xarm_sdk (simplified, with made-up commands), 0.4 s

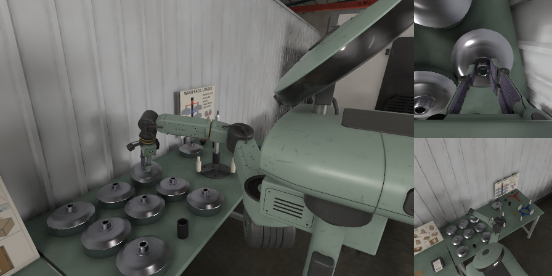R 835 -184 94, 30 -18 -94, 81 -48 35, 28. Base. Camera 121 492 568, 48 -81 -33, -86 -51 2
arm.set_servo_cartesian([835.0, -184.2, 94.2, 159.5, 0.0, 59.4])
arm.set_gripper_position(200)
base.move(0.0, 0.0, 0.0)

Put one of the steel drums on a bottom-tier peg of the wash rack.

arm.set_servo_cartesian([829.5, -180.8, 122.7, 156.4, -0.1, 59.4])
arm.set_gripper_position(106)
